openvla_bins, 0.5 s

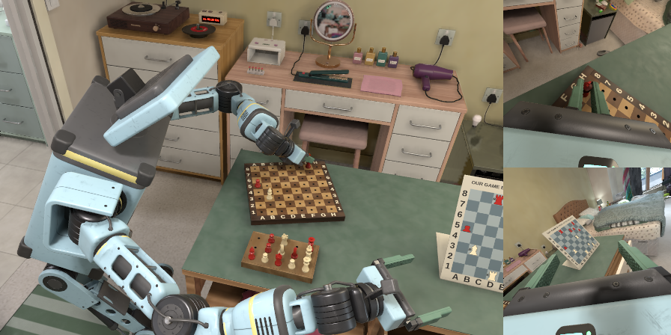R 341 231 835, 93 -13 34, 33 69 -65, 110. L 197 -33 1471, 67 25 70, 52 51 -68, 15. Base. Camera 1848, 2 -80 -60

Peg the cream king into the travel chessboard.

128 128 128 128 128 128 255 128 125 126 128 128 128 70 128 128 128
